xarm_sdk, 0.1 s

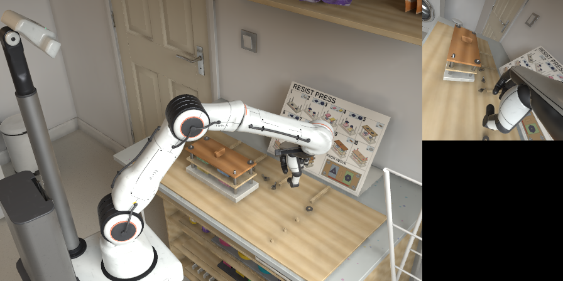R 656 -51 105, -5 4 -100, 42 91 2, 18, tips 25 38 155, 24 94 157, 9 62 105, -14 57 94, -30 55 84. Base. Camera -289 -1033 1185, 45 69 -56, 82 -58 -5
arm.set_servo_cartesian([655.7, -50.9, 104.9, 179.0, -3.5, 155.4])
arm.set_gripper_position(115)
arm.move_thumb(24.7, 38.3, 155.3)
arm.move_index(24.4, 94.4, 157.0)
arm.move_middle(8.9, 61.6, 105.2)
arm.move_ring(-13.9, 57.5, 93.6)
arm.move_little(-30.0, 55.5, 84.2)
base.move(0.0, 0.0, 0.0)

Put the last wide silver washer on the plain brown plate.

arm.set_servo_cartesian([668.7, -103.1, 85.8, 179.5, -3.8, 162.1])
arm.set_gripper_position(112)
arm.move_thumb(24.8, 37.9, 155.3)
arm.move_index(24.4, 94.3, 156.9)
arm.move_middle(8.9, 61.8, 104.6)
arm.move_ring(-14.0, 57.6, 93.8)
arm.move_little(-30.0, 55.6, 83.4)
